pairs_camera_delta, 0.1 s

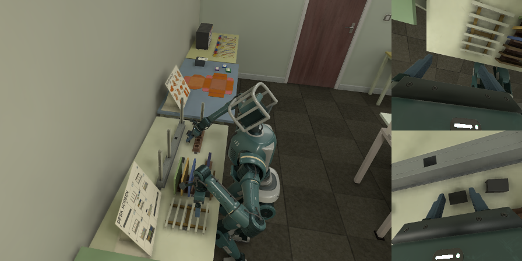R -57 55 2156, -64 56 52, 15 -57 81, 57. L 17 355 1324, -5 81 58, 15 -57 81, 110. Base. Camera 1342, 5 -81 -58

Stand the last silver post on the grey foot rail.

R: position x=+3 y=-39 z=-25 rotation rx=+0.1 ry=-0.6 rz=-1.8 grip=-16 | L: position x=+0 y=+0 z=+0 | base forward=+0 left=+0 turn_left=+0.0
